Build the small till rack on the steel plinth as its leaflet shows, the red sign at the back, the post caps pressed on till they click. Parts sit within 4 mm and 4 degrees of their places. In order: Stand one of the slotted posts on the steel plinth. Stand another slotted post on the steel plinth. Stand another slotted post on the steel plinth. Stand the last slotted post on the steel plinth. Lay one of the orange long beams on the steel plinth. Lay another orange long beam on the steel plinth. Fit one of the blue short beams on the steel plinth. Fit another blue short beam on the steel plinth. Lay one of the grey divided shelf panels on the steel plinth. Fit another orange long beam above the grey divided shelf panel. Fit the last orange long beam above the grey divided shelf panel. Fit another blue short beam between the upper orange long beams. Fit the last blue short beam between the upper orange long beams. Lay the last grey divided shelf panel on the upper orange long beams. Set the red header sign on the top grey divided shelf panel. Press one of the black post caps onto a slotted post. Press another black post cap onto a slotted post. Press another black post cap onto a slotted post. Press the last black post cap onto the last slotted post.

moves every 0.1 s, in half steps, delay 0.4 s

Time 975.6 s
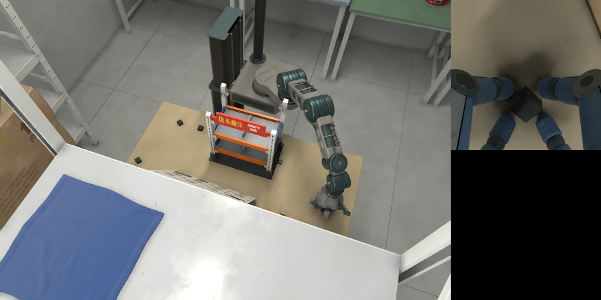C558 R594866397500600500403500523040t500470658i530500657m500530658r470500657e577765458

hold
Rt500506500i495500500m500495500r504500500
Rt500506500i495500500m500495500r504500500
Rt500506500i495500500m500495500r504500500
Rt500506500i495500500m500495500r504500500
Rt500501500i495500500m500497500r504500500
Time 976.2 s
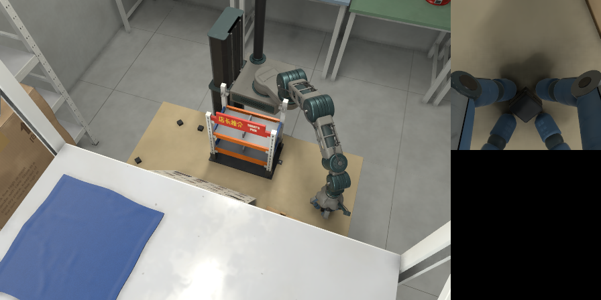C558 R594866397500600500403500523033t500474658i527500658m500527658r472500657e577765458

Ri495500500m500499499r504500500
Rt500500499i500500499r505500500
Rt500507497i492500496m500491496r506500497
Rt500516493i480500489m500478489r518500490
Rt500519491i474500486m500473486r523500487
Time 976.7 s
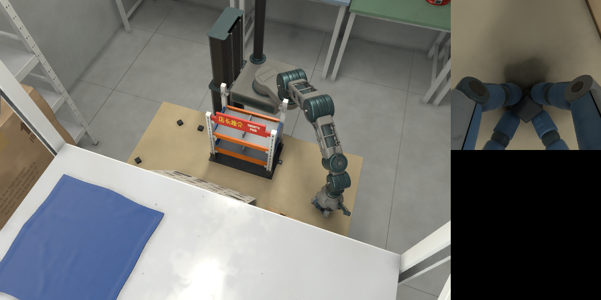C558 R594866397500600500403500523023t500480658i521500658m500522658r478500657e577765458

Rt500517491
hold
R500492500
R500478500
R499472502501500498500
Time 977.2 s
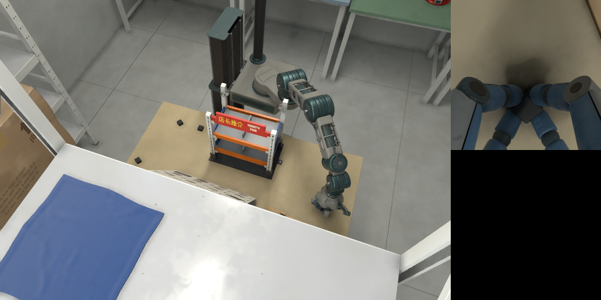C558 R594866397500600500403500523020t500482657i519500657m500521657r480500657e577765458

R499472502
R500480500
hold
hold
R500500500
hold
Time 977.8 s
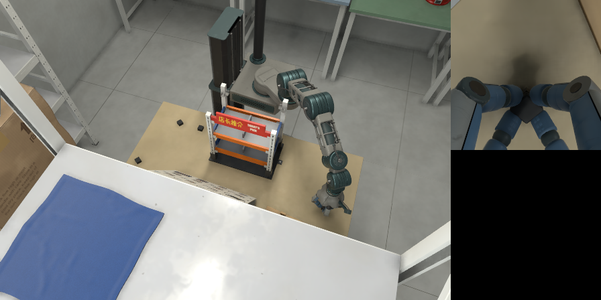C558 R593861398500600500403500523020t500482657i519500657m500521657r480500657e576762459

R496484507
R486456517500502500500
R476428532
R470408542500502500500t500517491i474500485m500473485r524500486
R467398550500504500500t500519490i471500483m500470483r527500484
